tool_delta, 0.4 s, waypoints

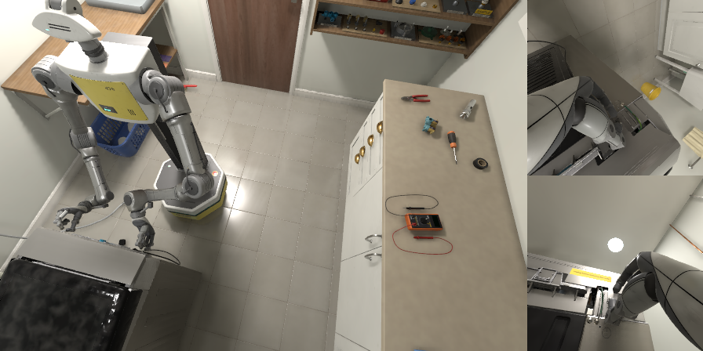R -904 1099 255, 4 -12 -99, -23 -97 11, 4, tips 17 35 122, 19 65 123, 7 47 80, -11 43 72. L -526 1103 170, 6 -13 -99, -22 -97 12, 5, tips 17 -36 123, 18 -66 124, 7 -48 74, -11 -45 67. Base. Camera 1090, 1 90 44, 100 -1 0

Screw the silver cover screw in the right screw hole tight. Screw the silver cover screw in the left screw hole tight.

R500502500527506414501t500500500i500499500m500500500r500500500 L500502500526506414501t500500500i500500500m499500503r500501504 B500500500
